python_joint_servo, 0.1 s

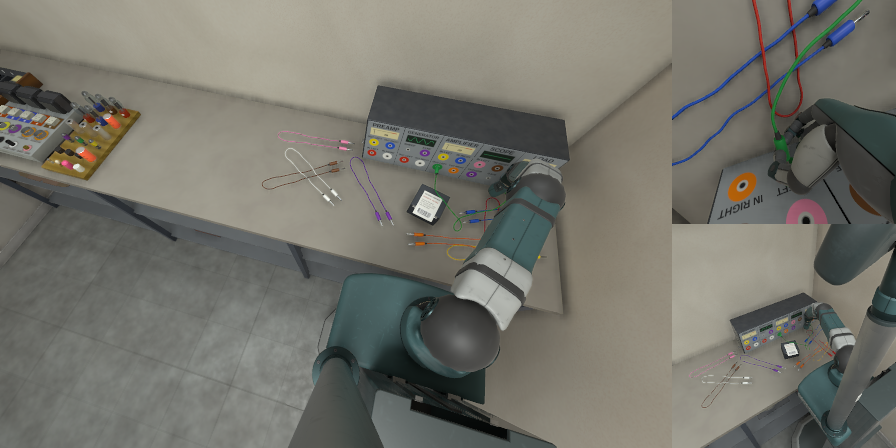R joints 25 86 47 21 -143, 718 -339 895, 56 -65 -51, -9 57 -82, 4, tips 18 33 107, 19 58 108, 6 45 63. Torso joints 850. Base. Camera -3 189 1778, 40 11 -91, 26 -96 0
arm.servo_j([0.432, 1.507, 0.827, 0.365, -2.501])
arm.gripper.move(0.004)
arm.move_thumb(0.018, 0.033, 0.107)
arm.move_index(0.019, 0.058, 0.108)
arm.move_middle(0.006, 0.045, 0.063)
torso.move(0.850)
base.move(0.000, 0.000, 0.000)

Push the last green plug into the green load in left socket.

arm.servo_j([0.428, 1.536, 0.762, 0.407, -2.498])
arm.gripper.move(0.000)
arm.move_thumb(0.019, 0.053, 0.093)
arm.move_index(0.022, 0.039, 0.096)
